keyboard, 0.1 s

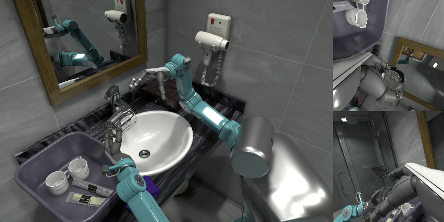R -65 452 717, -16 39 -91, -94 -35 1, 96, tips 16 -12 123, 21 106 124, 4 106 125. L -182 537 624, -3 -63 78, 58 -64 -50, 63, tips 16 -9 125, 21 -86 126, 4 -88 125. Camera 1651, 0 60 80, 100 0 0

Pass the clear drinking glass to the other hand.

L> d4 r2 w1 i3 l2 x15
